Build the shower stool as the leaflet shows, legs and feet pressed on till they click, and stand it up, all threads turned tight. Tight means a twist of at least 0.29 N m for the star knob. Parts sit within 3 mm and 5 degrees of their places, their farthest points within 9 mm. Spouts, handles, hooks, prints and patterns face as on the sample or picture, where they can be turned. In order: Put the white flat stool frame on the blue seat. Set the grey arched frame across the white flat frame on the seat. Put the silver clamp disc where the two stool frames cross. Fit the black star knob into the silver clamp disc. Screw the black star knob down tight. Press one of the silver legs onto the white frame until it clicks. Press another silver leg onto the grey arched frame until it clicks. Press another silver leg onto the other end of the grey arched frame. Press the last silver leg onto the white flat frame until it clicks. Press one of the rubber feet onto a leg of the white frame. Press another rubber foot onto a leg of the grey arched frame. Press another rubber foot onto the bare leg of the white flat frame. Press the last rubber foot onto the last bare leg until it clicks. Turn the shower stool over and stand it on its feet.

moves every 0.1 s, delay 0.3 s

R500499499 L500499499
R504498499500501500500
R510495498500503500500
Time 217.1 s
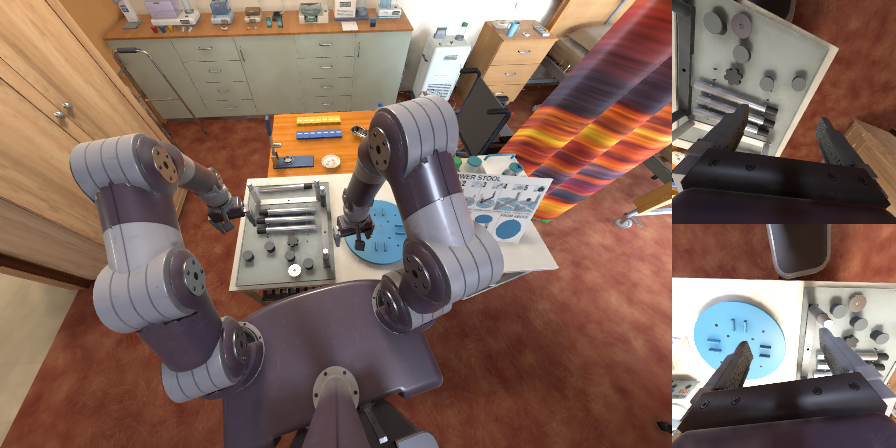C560 R513671333500600500404500473094e523549308 L416671344500600500404500472094e429559303

R519490497500508500500
R530484495500512500500
R541479494500517500500
R549476493500521499500e525482481 Le500500499
R553474493500523499500 L501499499
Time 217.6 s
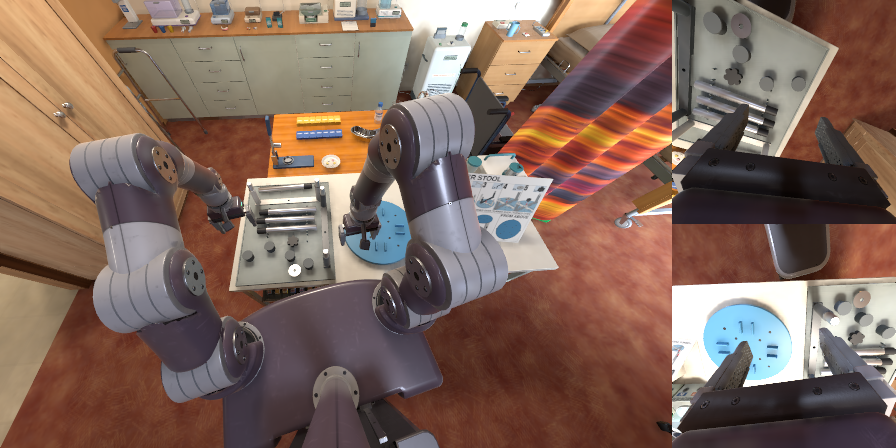C560 R519667332500600500402500481094e526547306 L416671344500600499404500472094e429559303

R554474493500524499500
R554474493499525498500
R555472493499526498500
R555472493499524499500
R555473492499522499500
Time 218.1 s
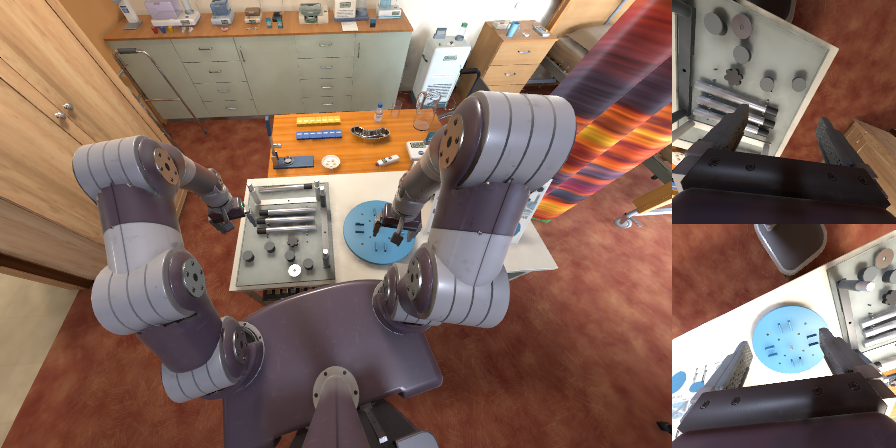C560 R546655329499600501402498521094e539539294 L416672344500600499404500472094e428559303

R550476493499520498500
R545478494499517498500
R534483494499512498500
R523489496499507499500
R512494497499504499500
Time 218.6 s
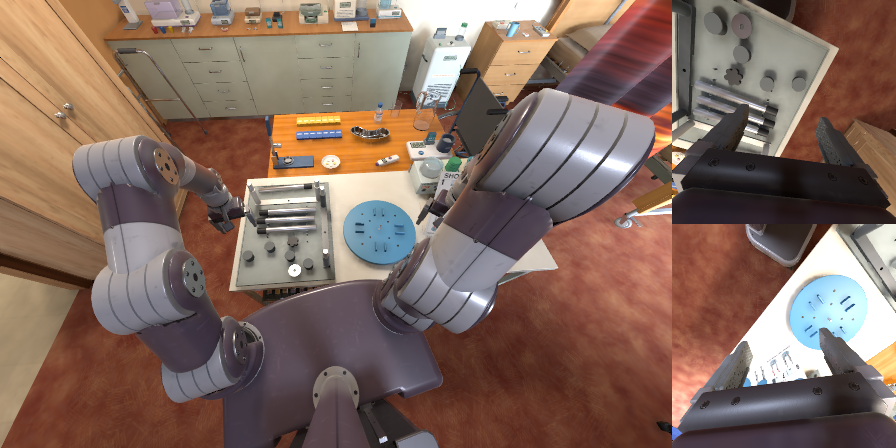C560 R576640326499600501421499561094e545535286 L416672344500600499404500472094e428559303

hold
hold
R500499499
hold
hold
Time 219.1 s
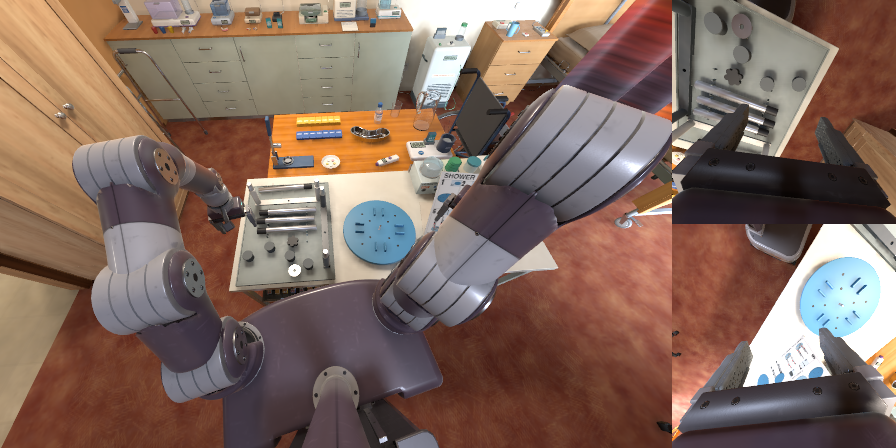C560 R582637325500600500426500567094e547535286 L416672344500600499404500472094e428559303

R500499498
Re501494501
hold
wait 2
B500500498
B499501493
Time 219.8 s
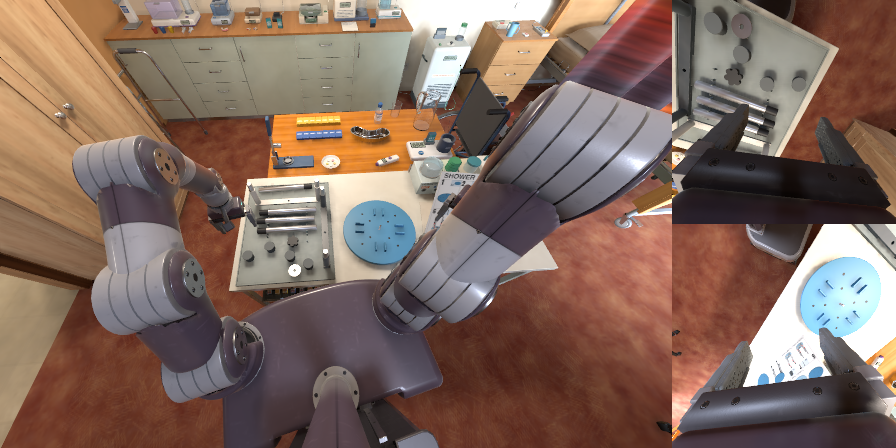C560 R582637325500600499426501567094e547534286 L416672344500600499404500472094e428559303

B498502486
B498503479
B497505472
B497506465
B496506458
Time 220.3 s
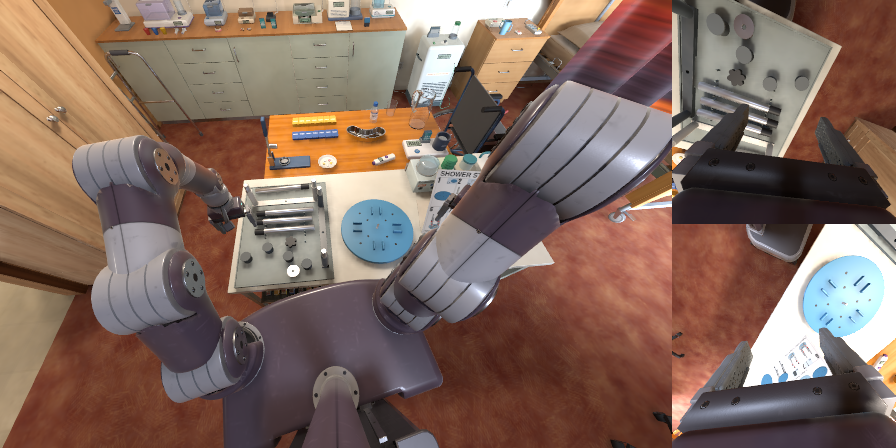C560 R582637325500600499426501567094e547534286 L416672344500600499404500472094e428559303

B495507452
B494508446
B494509441
B494510437
B494511431
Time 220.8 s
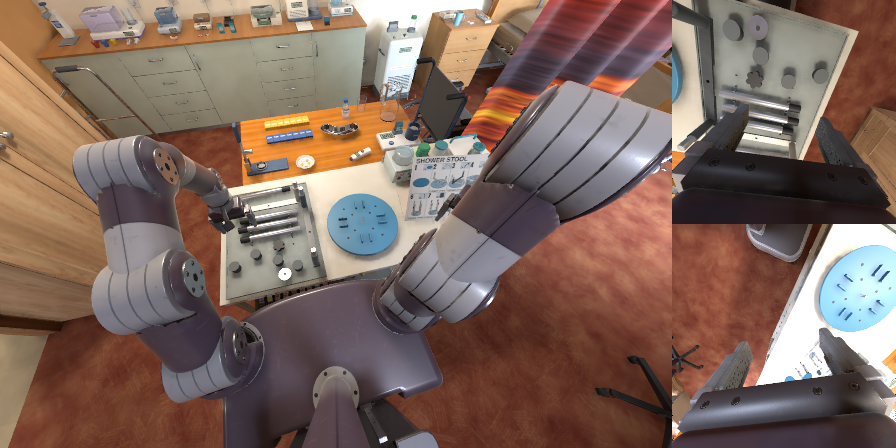C560 R582637325500600499426501567094e547534285 L416672344500600499404500472094e428559303

B493511428
B493512424
R500499498 B493512423
B492513419
B492513417
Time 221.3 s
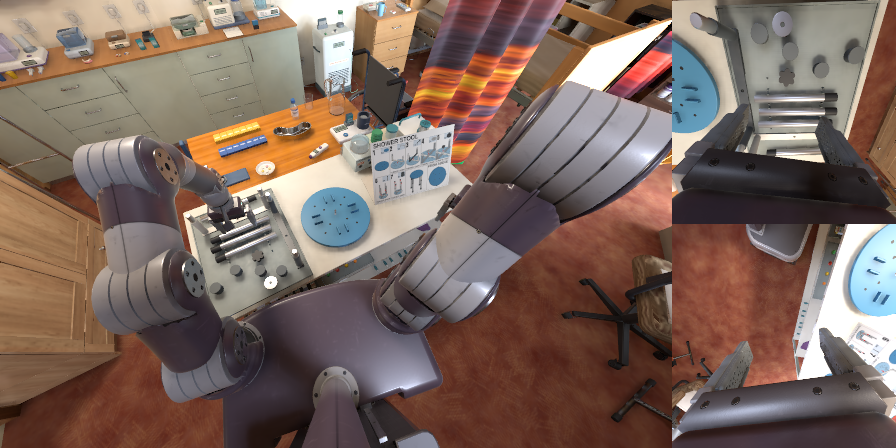C560 R582637325500600499426501567094e547534286 L416672344500600499404500472094e428559303

B492513417
B492513416
B492513416
B493513418
B492513419
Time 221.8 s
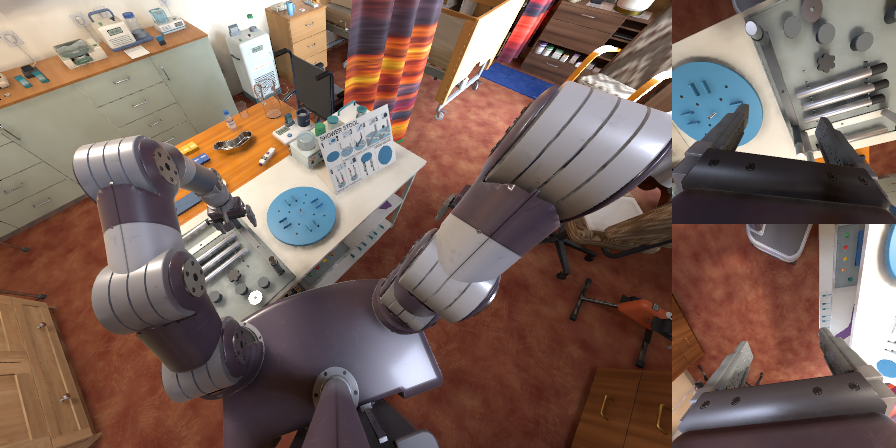C560 R582637325500600499426500567094e547534286 L416672344500600499404500472094e428559303

B492512421
B493512423
B493512426
B493511432
B494510435
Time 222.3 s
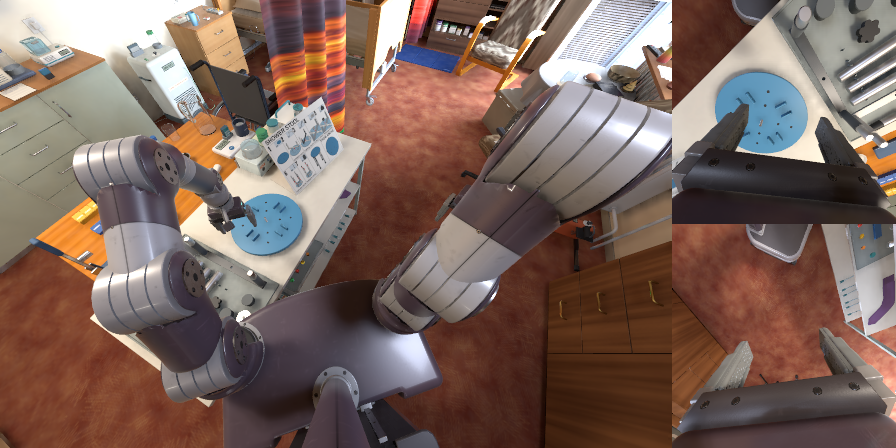C560 R582637325500600500426500567094e547534286 L415672344500600499404500472094e428559303

B495509440
B495508445
B495508451
B495507456
B496505463
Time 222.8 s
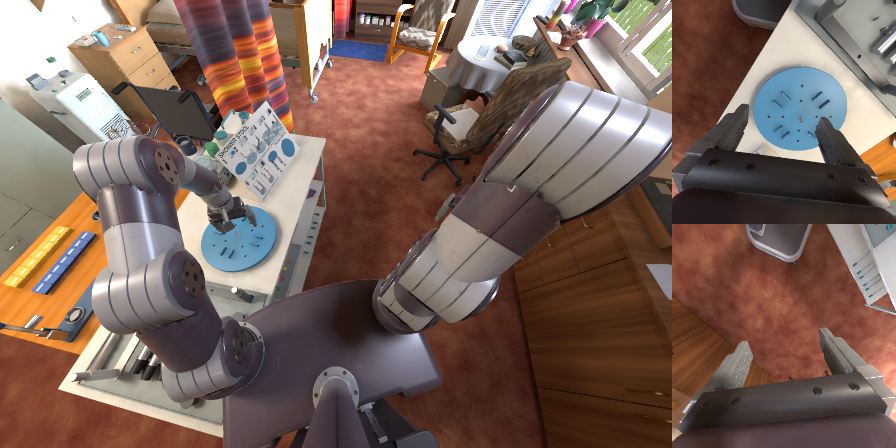C560 R582637325500600500426500567094e547534286 L416672344500600499404500472094e429559303

B497504470
B498504477
B498503484
B499501490
hold
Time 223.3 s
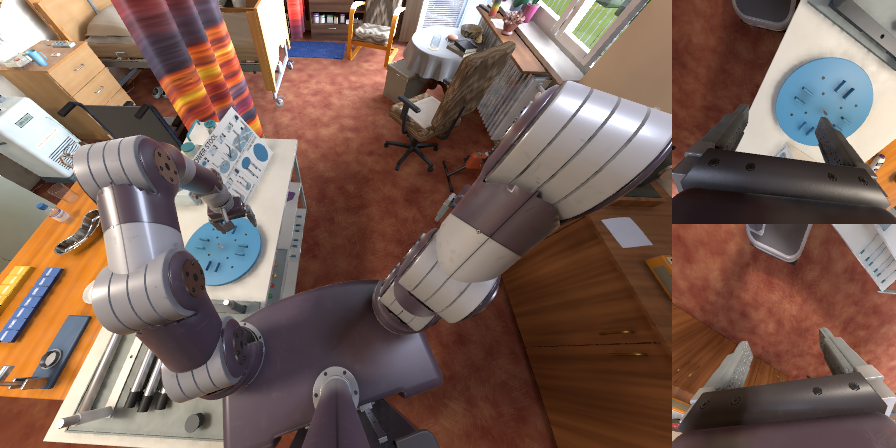C560 R582637325500600500426500567094e547534286 L415672344500600499404500472094e428559303

hold
hold
hold
hold
L495501494500500500460
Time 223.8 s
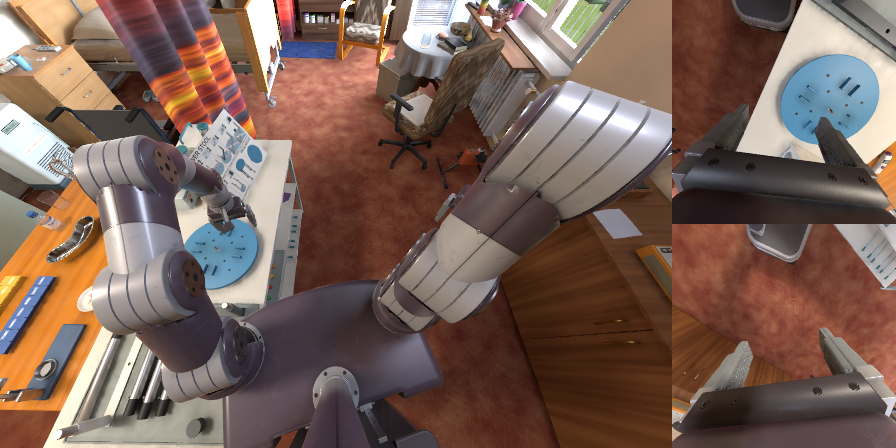C560 R582637325500600499426501567094e547534286 L415672344500600499404500472094e428559303

L490503488500501500460
L482506480500502500473
L474509472500502500500
L468512464500502500500
L463513459500502500500
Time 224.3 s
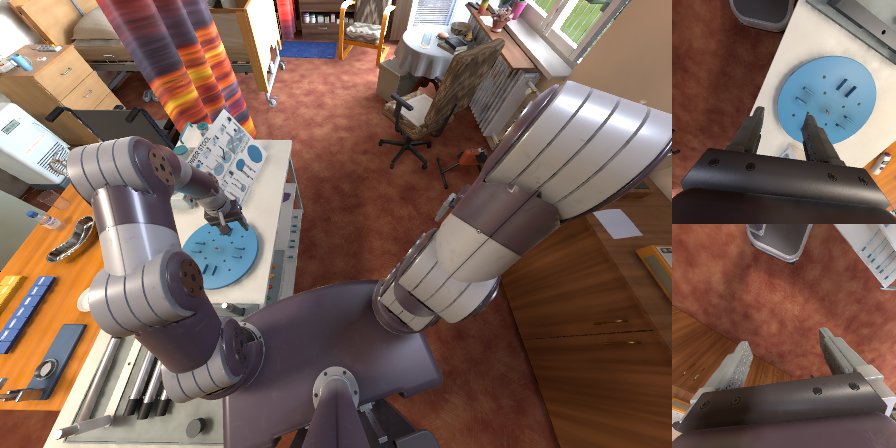C560 R582637325500600499426501567094e547534286 L413673341500600499404500473054e427559302

L461514457500502501500
L461515457500502501500
L460515456
L460515456
L460515456
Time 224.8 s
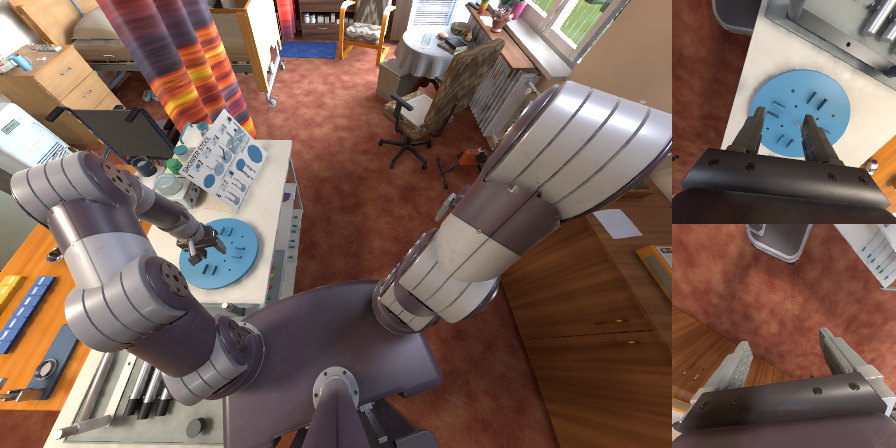C560 R582637325500600499426500567094e547534286 L392681318501600500403501477052e411561293

L460515455
L460515455500501501500
L460514457
L461514457499501501500
L462514458499502501500
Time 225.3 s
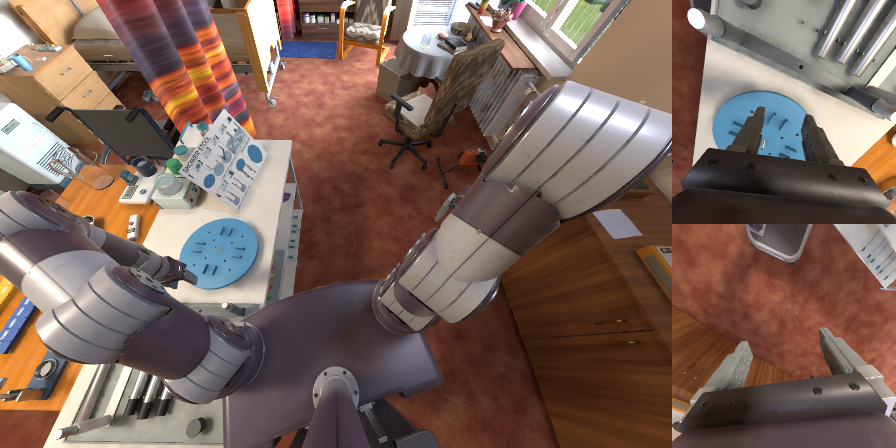C560 R582637325500600499426500567094e547534286 L371690295501600501402501478052e393568280

L461514458499503501500
L460514457499504501500
L460515456499505501500
L460514456500505502500
L461514456500506502500
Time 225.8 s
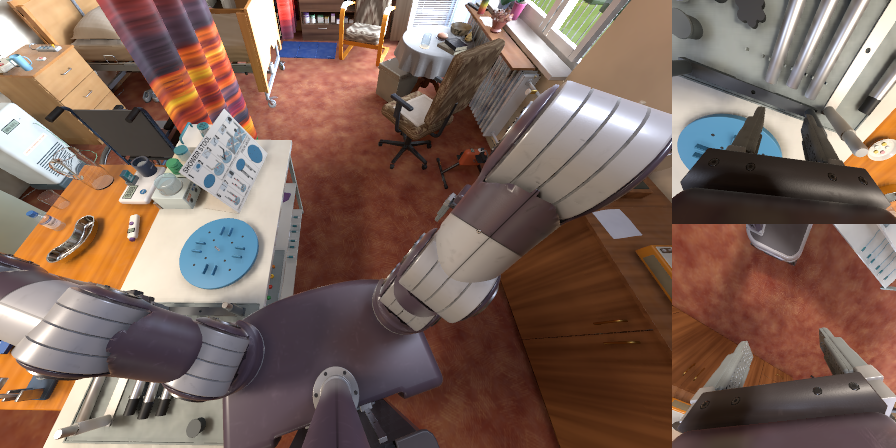C560 R582636325500600499426500567094e547534286 L350698272502600500402502483052e380578264

L461515457499507501500
L464516461499507501500
L468517465499507501500
L476516474499505501500
L485514483499504501500
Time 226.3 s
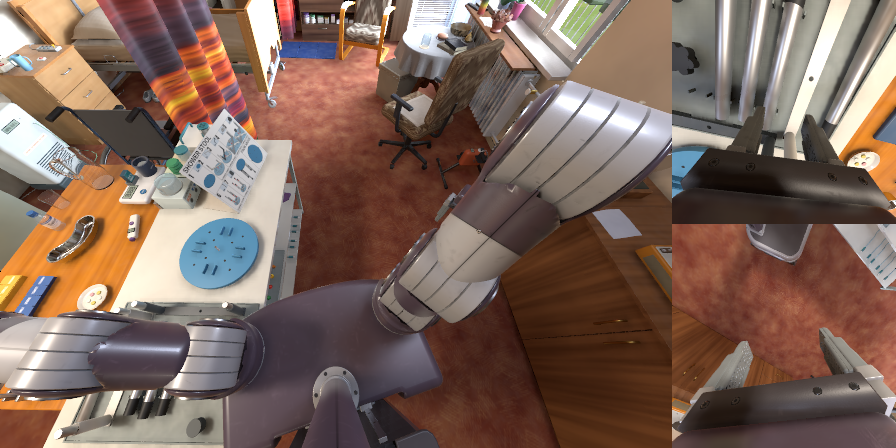C560 R582636325500600500426500567094e548534286 L329707249501600501400501494052e371594249

L492510492
L497506498
L500502500
L501500500500500501500
hold
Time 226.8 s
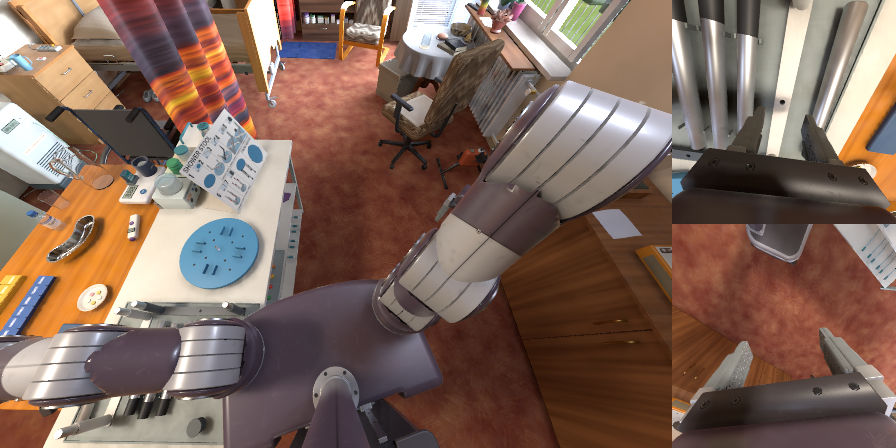C560 R583636325500600500426501567094e548534287 L321714241501600500400501501052e369606244

hold
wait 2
L501498501
L502498501
hold
hold
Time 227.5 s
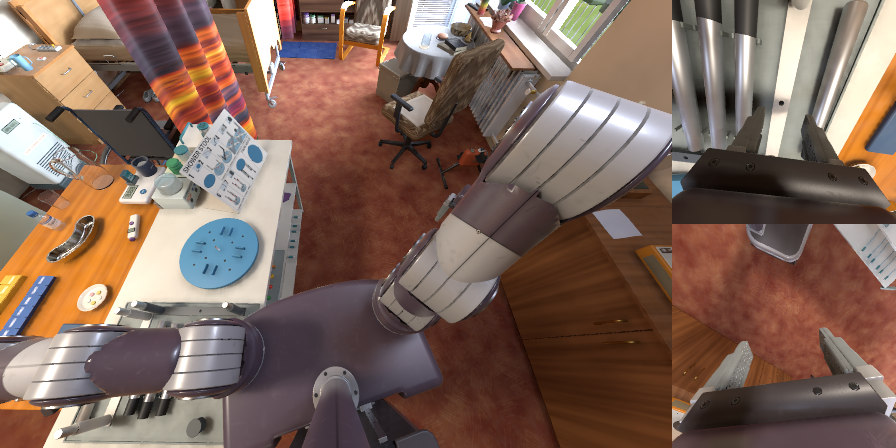C560 R582636325500600500426501567094e548534286 L321714241500600500400500501052e369606244

hold
L501503500
L502510500
L503518500
L504523501
L504525501
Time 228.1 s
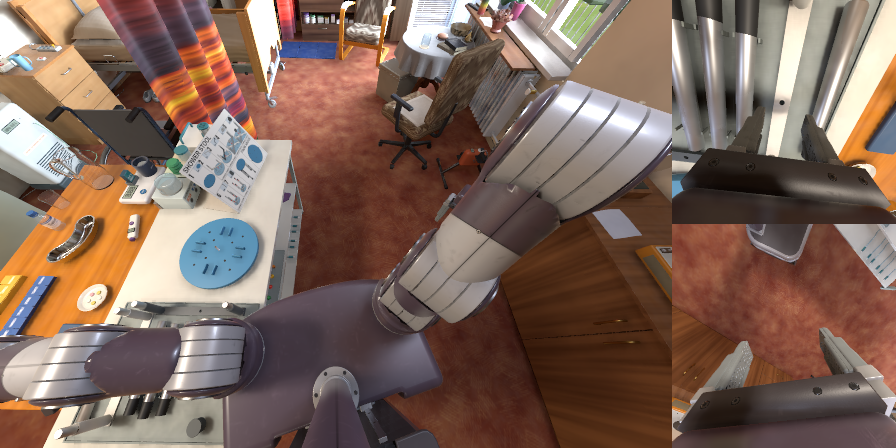C560 R582636325500600500426501567094e547534286 L321715241500600500400500501052e368607244

L502523500
L501518500
L501512500
L501506500
L500502500
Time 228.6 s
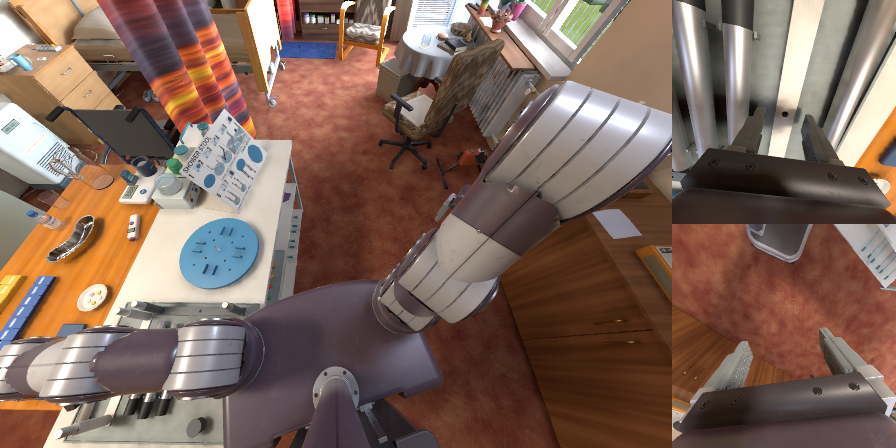C560 R582636325500600500426501567094e548534286 L323728241501600500400501501052e369619244

L501500500
hold
hold
L501499500500500500460
L501499500500500500460
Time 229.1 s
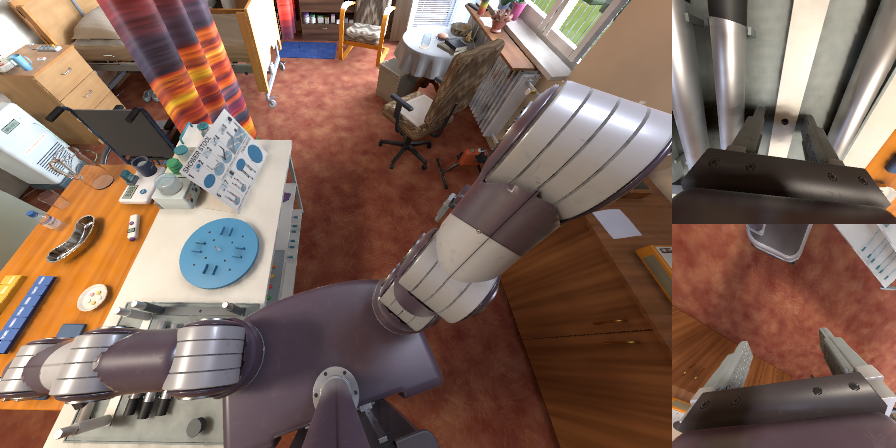C560 R582636325500600500426501567094e548534286 L323731241500600500400500501052e369621244

L501499500500500500460
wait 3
L501498500
L501494500
L501488500
L501480500
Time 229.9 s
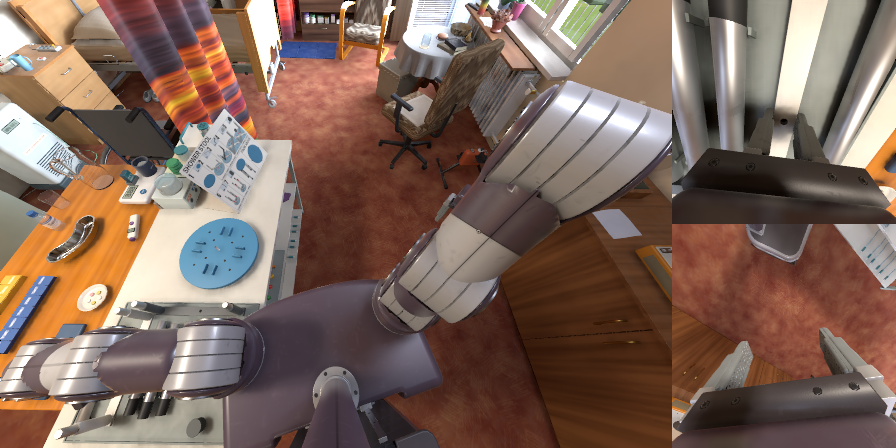C560 R582636325500600500426501567094e548534286 L323731241500600500400500501030e369622244

L501473500
L500474500
L501480500
L501487500
L500493500
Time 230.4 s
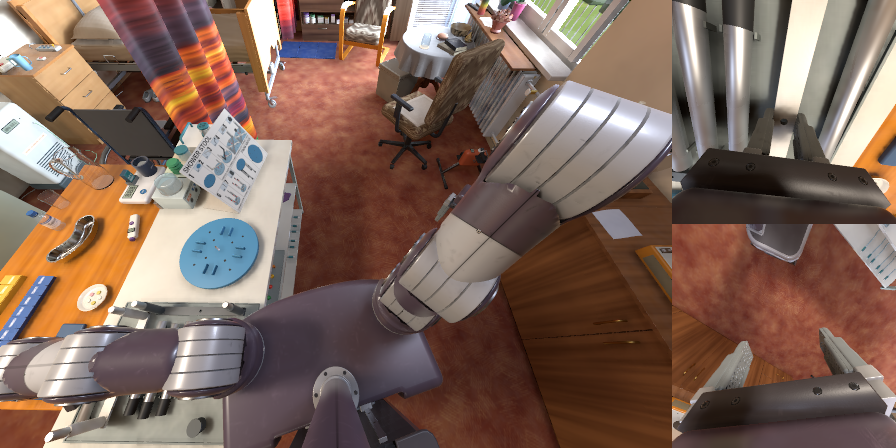C560 R583636325500600500426501567094e548534286 L323724241500600500400500501030e369614244

hold
hold
hold
L501493505
L501486512
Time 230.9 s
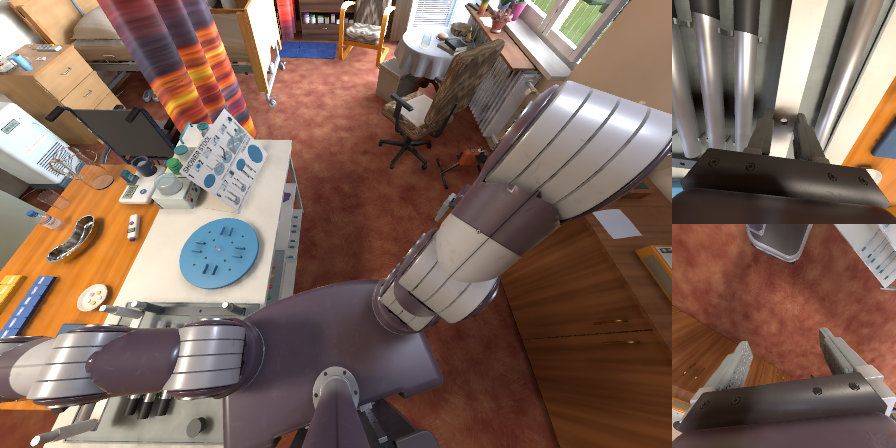C560 R583636325500600500426501567094e548534286 L323718241500600500400500501030e369609244

L500477521
L499469529500500500500
L498462537500499500500
L498457542
L498456544
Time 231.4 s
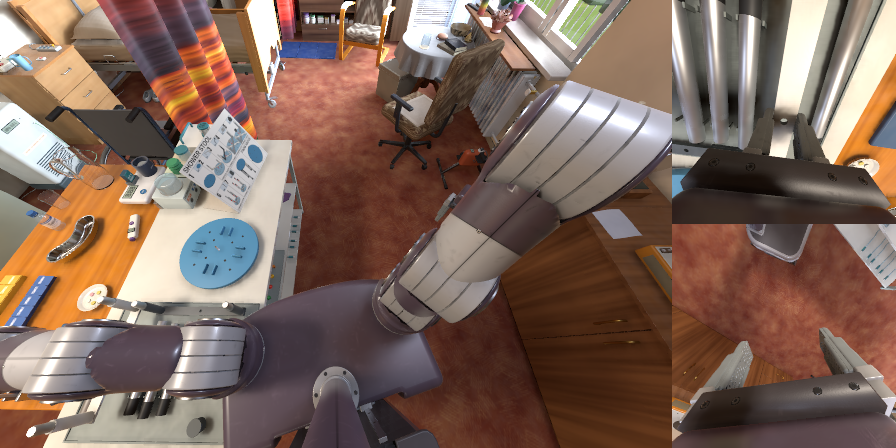C560 R583636325500600500426501567094e548534287 L322710250500600500400500500030e369601250

L501458546
L506466548
L512474551
L519483552501502499500
L524491554501503500500
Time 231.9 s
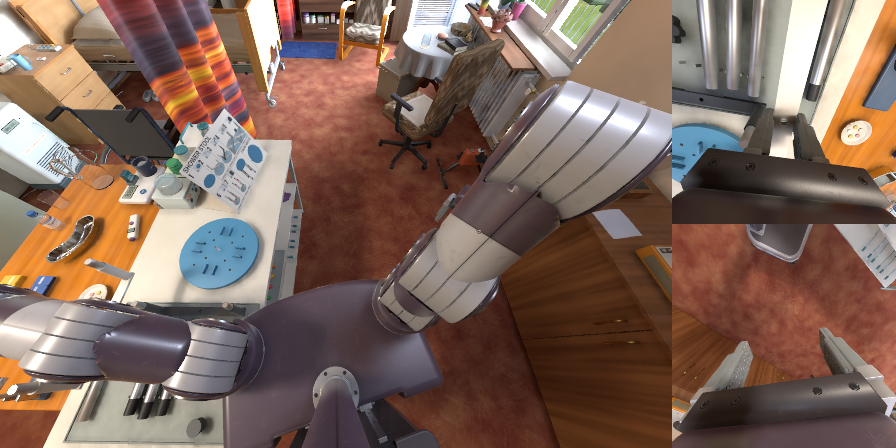C560 R583636325500600500426501567094e548534286 L322689274500600499400500499030e374586264

L527496556501504500500
L529497556500504499500
L529498555500504499500
L529499554501504500500
L532503551501503500500
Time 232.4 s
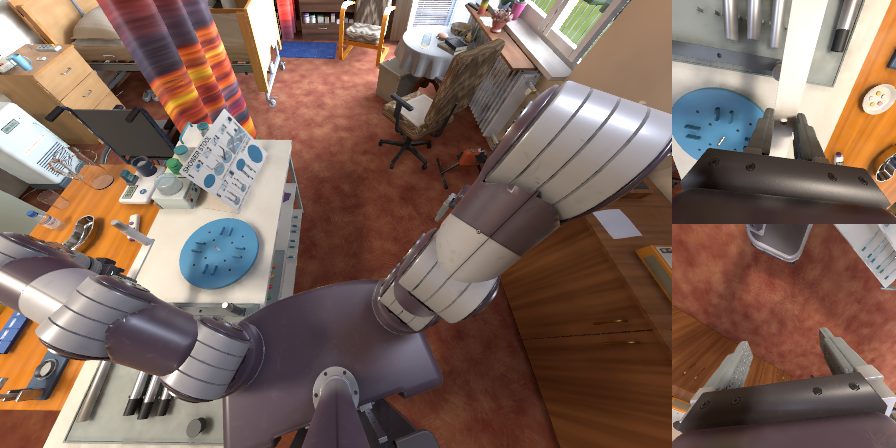C560 R582636325500600499426501567094e548534286 L333685303500600499400500504030e381582280

L535508547501503500500
L539514542501503500500
L542518536501502500500
L545524532501502500500
L545527528501503499500
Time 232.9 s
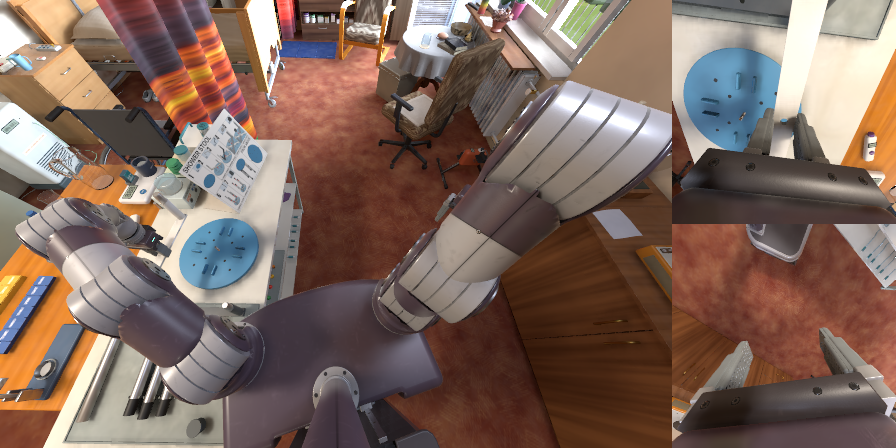C560 R582636325500600499426501567094e547534286 L349688328500600499400500509030e388584293

L539528523
L529529517501501500500
L519528511501501500500
L510524505
L504516501
